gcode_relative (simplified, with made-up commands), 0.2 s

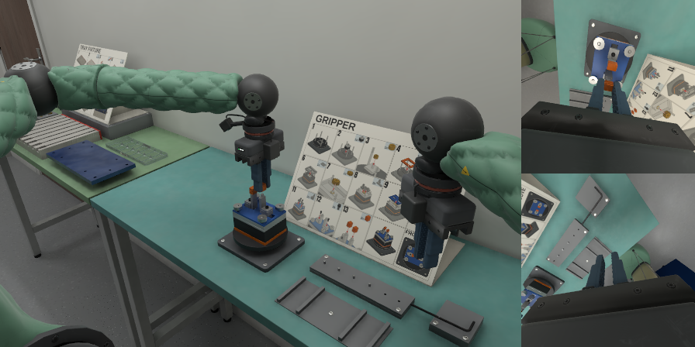R 571 -352 1063, 0 0 -100, -74 -68 0, 14. L 731 25 1027, 0 0 -100, 97 -26 0, 15. Camera 6 -388 1487, 77 44 -46, 47 -88 -5

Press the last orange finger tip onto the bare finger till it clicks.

T1 G91 G1 X0.0 Y-0.1 Z0.0
T2 G91 G1 X0.3 Y0.7 Z-6.2 A0.0 B0.0 C0.0 S0.1
